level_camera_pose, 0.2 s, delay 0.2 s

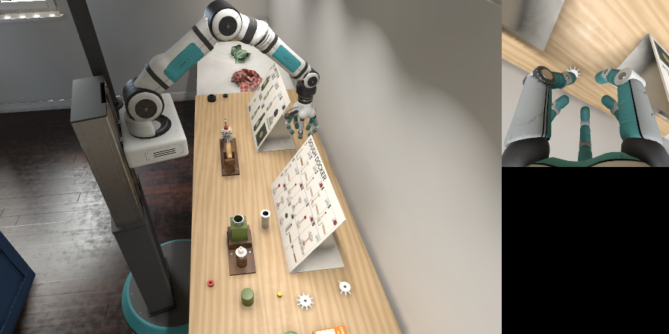R 204 873 1195, -1 100 0, 23 0 97, 59, tips 0 -37 146, 36 -11 146, 22 30 147, -22 30 146, -36 -12 146. Base. Camera 1059, -1 67 74, 100 2 0
R551718549499600500523500597059t500500500i500500500m500500500r500500500l500500500 B500500500

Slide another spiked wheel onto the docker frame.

R563740546500600500522500598059
